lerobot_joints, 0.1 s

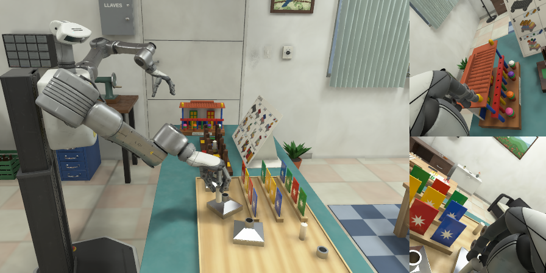R joints 26 112 -64 135 11 -52 117, 492 -532 142, 22 -13 -97, 83 -49 25, 11, tips 16 37 134, 26 65 135, 7 64 135, -11 47 60. L joints 92 95 -78 125 -104 73 -111, 512 332 266, 0 0 -100, -97 -26 0, 104, tips 9 10 133, 25 -112 135, 6 -113 135, -11 -113 131. Torso joints 695. Base. Camera 153 -1310 649, 33 87 -36, 94 -35 1
{"right_j1.pos": 26.1, "right_j2.pos": 112.2, "right_j3.pos": -64.0, "right_j4.pos": 134.6, "right_j5.pos": 11.0, "right_j6.pos": -51.8, "right_j7.pos": 116.8, "right_grip.pos": 11, "right_thumb_x.pos": 16.3, "right_thumb_y.pos": 37.2, "right_thumb_z.pos": 134.2, "right_index_x.pos": 26.4, "right_index_y.pos": 64.7, "right_index_z.pos": 135.1, "right_middle_x.pos": 6.8, "right_middle_y.pos": 64.3, "right_middle_z.pos": 135.0, "right_ring_x.pos": -10.6, "right_ring_y.pos": 47.1, "right_ring_z.pos": 60.1, "left_j1.pos": 92.3, "left_j2.pos": 95.5, "left_j3.pos": -77.9, "left_j4.pos": 124.6, "left_j5.pos": -103.9, "left_j6.pos": 73.2, "left_j7.pos": -111.4, "left_grip.pos": 100, "left_thumb_x.pos": 8.8, "left_thumb_y.pos": 9.9, "left_thumb_z.pos": 133.1, "left_index_x.pos": 24.9, "left_index_y.pos": -112.5, "left_index_z.pos": 134.8, "left_middle_x.pos": 6.5, "left_middle_y.pos": -112.6, "left_middle_z.pos": 135.3, "left_ring_x.pos": -11.4, "left_ring_y.pos": -113.2, "left_ring_z.pos": 131.3, "t1.pos": 694.8, "forward.pos": 0.0, "left.pos": 0.0, "turn_left.pos": 0.0}

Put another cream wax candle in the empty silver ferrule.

{"right_j1.pos": 29.9, "right_j2.pos": 104.7, "right_j3.pos": -60.1, "right_j4.pos": 138.5, "right_j5.pos": 16.9, "right_j6.pos": -62.9, "right_j7.pos": 110.1, "right_grip.pos": 0, "right_thumb_x.pos": 16.9, "right_thumb_y.pos": 58.4, "right_thumb_z.pos": 127.0, "right_index_x.pos": 24.2, "right_index_y.pos": 54.4, "right_index_z.pos": 131.4, "right_middle_x.pos": 6.3, "right_middle_y.pos": 55.1, "right_middle_z.pos": 130.2, "right_ring_x.pos": -10.6, "right_ring_y.pos": 46.5, "right_ring_z.pos": 60.4, "left_j1.pos": 92.3, "left_j2.pos": 95.5, "left_j3.pos": -77.9, "left_j4.pos": 124.6, "left_j5.pos": -103.9, "left_j6.pos": 73.2, "left_j7.pos": -111.4, "left_grip.pos": 100, "left_thumb_x.pos": 8.8, "left_thumb_y.pos": 9.9, "left_thumb_z.pos": 133.1, "left_index_x.pos": 24.9, "left_index_y.pos": -112.5, "left_index_z.pos": 134.8, "left_middle_x.pos": 6.5, "left_middle_y.pos": -112.6, "left_middle_z.pos": 135.3, "left_ring_x.pos": -11.4, "left_ring_y.pos": -113.2, "left_ring_z.pos": 131.3, "t1.pos": 694.8, "forward.pos": -0.1, "left.pos": -0.1, "turn_left.pos": 0.0}
